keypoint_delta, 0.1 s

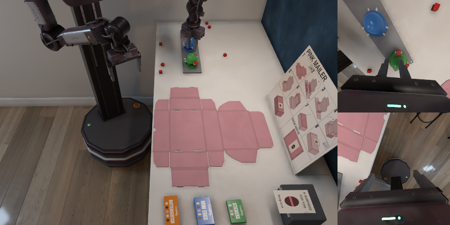R -185 713 845, 0 100 0, -86 0 -50, 110. L 115 792 1146, 0 100 0, 81 0 -59, 28. Base. Camera 1698, 0 75 66, 100 1 0

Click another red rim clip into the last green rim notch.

R500500500 L453490477498500488503499511 B500500500
